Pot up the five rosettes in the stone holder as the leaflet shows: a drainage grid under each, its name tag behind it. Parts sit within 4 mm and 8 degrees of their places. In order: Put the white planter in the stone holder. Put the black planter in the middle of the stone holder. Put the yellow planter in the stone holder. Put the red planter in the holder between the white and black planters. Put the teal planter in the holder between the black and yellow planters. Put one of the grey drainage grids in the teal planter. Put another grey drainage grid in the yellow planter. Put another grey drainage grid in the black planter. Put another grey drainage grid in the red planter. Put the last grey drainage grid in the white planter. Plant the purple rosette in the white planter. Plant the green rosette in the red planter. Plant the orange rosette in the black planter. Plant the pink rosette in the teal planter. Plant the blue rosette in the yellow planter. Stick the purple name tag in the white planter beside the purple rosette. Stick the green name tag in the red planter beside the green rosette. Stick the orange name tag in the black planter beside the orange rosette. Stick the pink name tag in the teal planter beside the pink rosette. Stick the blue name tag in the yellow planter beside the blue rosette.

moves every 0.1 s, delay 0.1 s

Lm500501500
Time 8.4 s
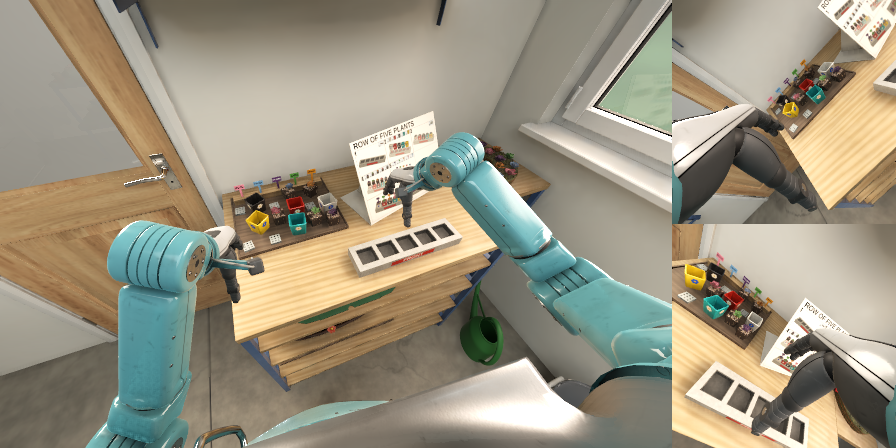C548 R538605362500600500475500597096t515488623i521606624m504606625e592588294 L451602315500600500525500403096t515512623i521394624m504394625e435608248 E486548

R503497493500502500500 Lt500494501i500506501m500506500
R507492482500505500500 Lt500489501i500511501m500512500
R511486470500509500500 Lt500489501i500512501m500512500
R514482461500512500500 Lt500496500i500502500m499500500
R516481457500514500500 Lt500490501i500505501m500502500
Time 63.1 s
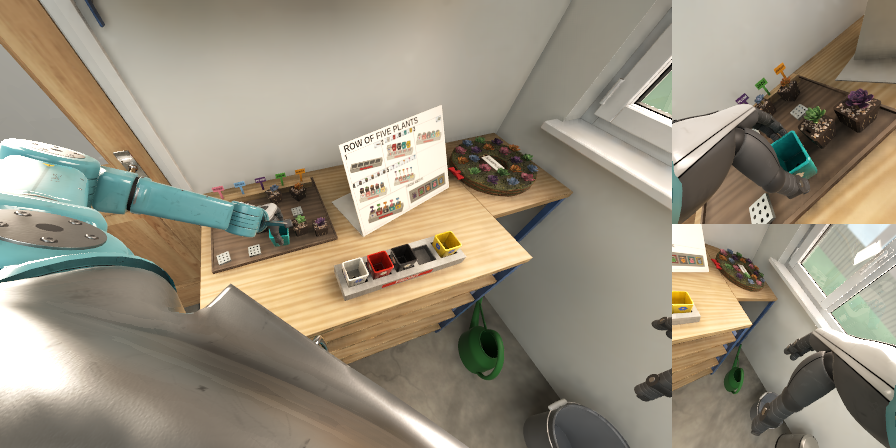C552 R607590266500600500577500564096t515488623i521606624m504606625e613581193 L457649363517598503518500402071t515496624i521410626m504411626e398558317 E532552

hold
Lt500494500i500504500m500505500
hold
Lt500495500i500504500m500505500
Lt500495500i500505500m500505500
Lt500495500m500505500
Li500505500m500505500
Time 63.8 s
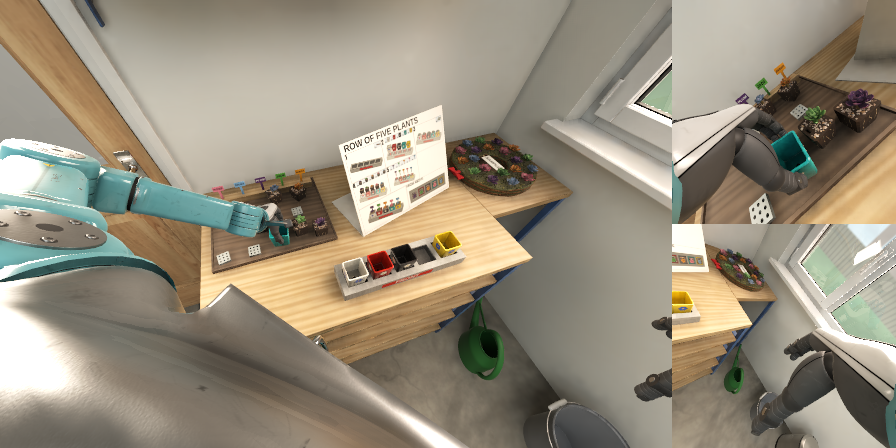C552 R607590266500600500577500564096t515488623i521606624m504606625e613581193 L457649363517598503518500402058t515490624i521417626m504418626e398558317 E532552

Lt500502500i500505500m500506500
Li500505500m500501500
Lt500499500i500501500m500501499
Lt500490499i500502499m500501499
Lt501484499i500506499m500504499
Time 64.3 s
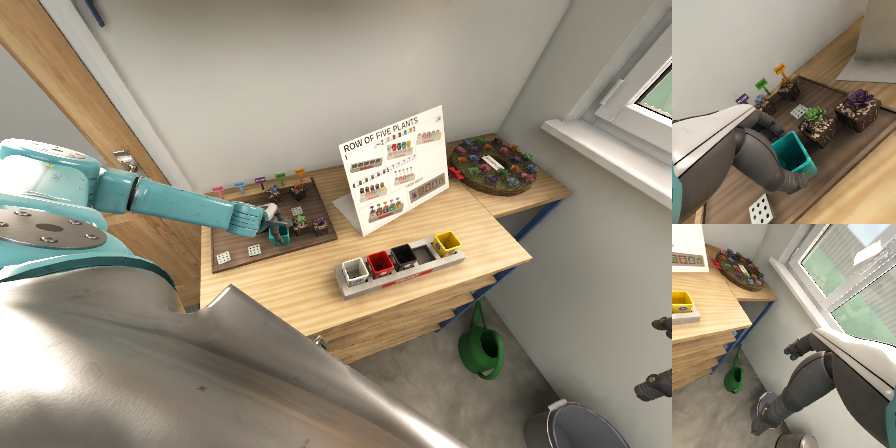C552 R607590266500600500577500564096t515488623i521606624m504606625e613581193 L457649363517598503518500402053t515489624i521421625m504421625e398558317 E532552

Lt501482498i500509499m500506499
Lt501484498
Lt500484498i500511499m500508499
hold
hold
L500488500
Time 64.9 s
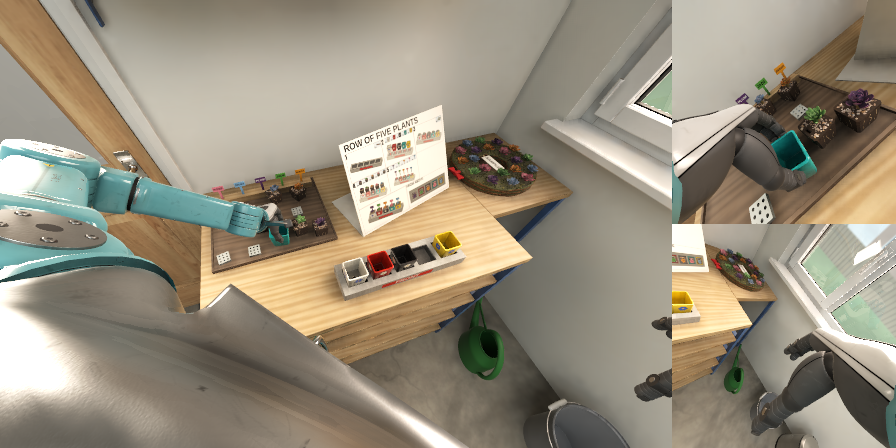C552 R607590266500600500577500564096t515488623i521606624m504606625e613581193 L457649363517598503518500402051t515487624i521421625m504421626e398558317 E532552

L501474500
L505461499500499500500
L512455498
L528462496499499500500
L543475494499499500500e519511516
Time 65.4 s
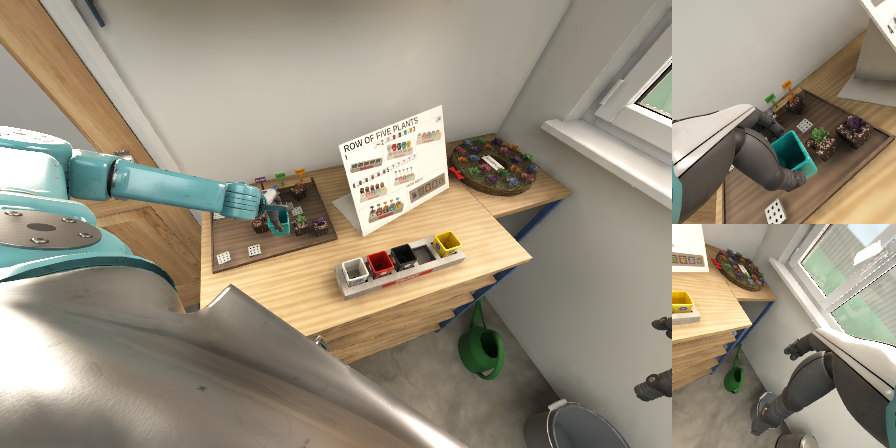C552 R607590266500600500577500564096t515488623i521606624m504606625e613581194 L463631362517598503520500402051t515487624i521422625m504421626e396552317 E532552

L553488492500498501500e533523523
L556496491e542528524
L557500491500498500500e546529522
L557500491e550528518
L557500491500498500500e552524515
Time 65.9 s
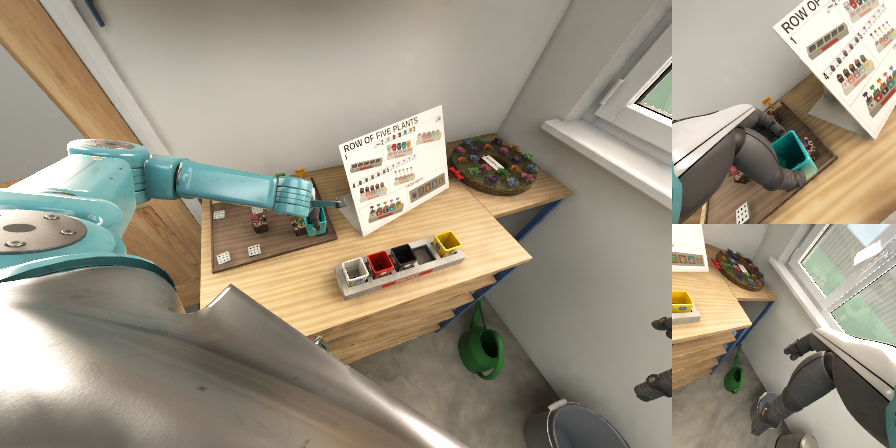C552 R607590266500600500577500564096t515488623i521606624m504606625e613581193 L492628358517599504523500403051t515487624i521422625m504421626e418565328 E532552

L556500491500498500500e555521511
L556500491500498500500e556518508
L556499491500498500500t502483498i499510499e557514504
L556499491500498500500e557511500
L556500491501498499500e557508496
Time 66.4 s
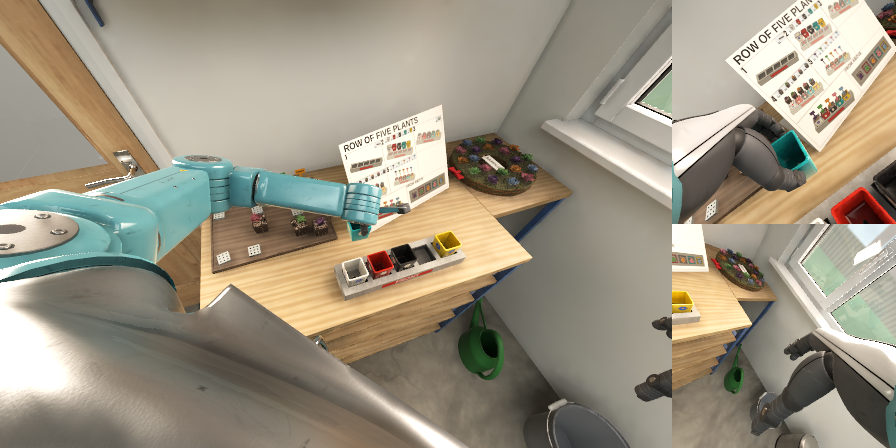C552 R607590266500600500577500564096t515488623i521606624m504606625e613581193 L522628353516599504527499404051t516487624i521421625m504422626e448574332 E532552

L556500491501498499500
L556499491
L556499491500499500500
L555501491500498500500
L552510492e554495475
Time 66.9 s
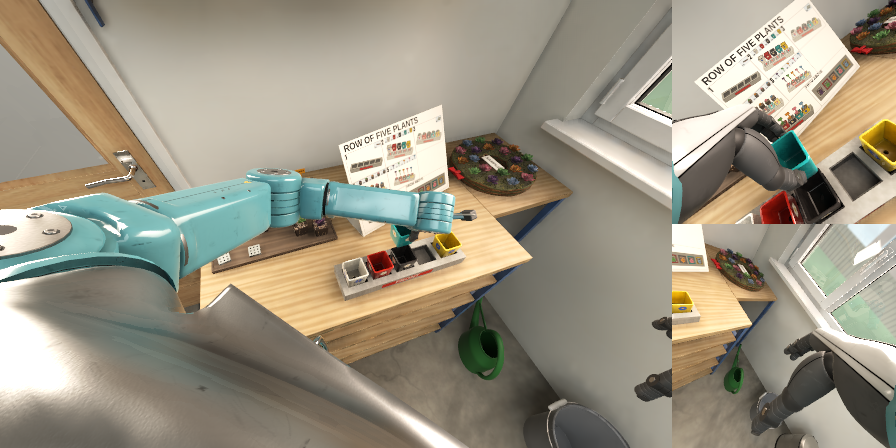C552 R607590266500600500577500564096t515488623i521606624m504606625e613581193 L552628348516599504530499405051t516487624i521421626m504422626e479576324 E532552

L545519493501499499500e548495473
L527524496501499499500e531498479
L509524498t500483498e514501489
L500517501e504502496
L499508501
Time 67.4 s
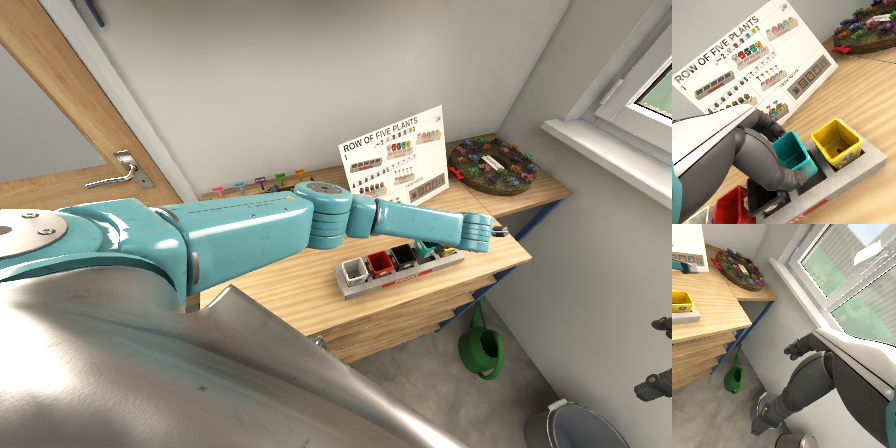C552 R607590266500600500577500564096t515488623i521606624m504606625e613581193 L564639346516599505532500405051t516487624i521421626m504422626e494575315 E532552

L500503500
hold
hold
hold
L500507499501501500500
L501514497501501501500
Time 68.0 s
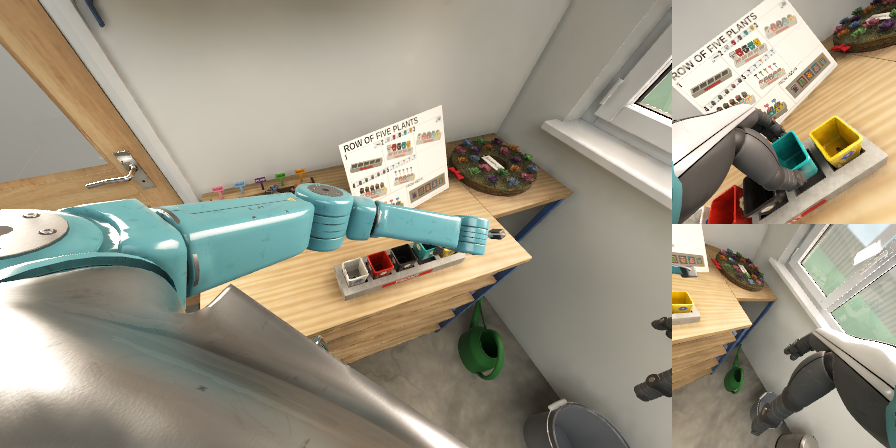C552 R607591266500600500577500564096t515488623i521606624m504606625e613581193 L564640346516598506531500405051t516487624i521421626m504422626e494575314 E532552

L501515497501501501500t499483498
L501513499
L500511500
L500507500
L500503500
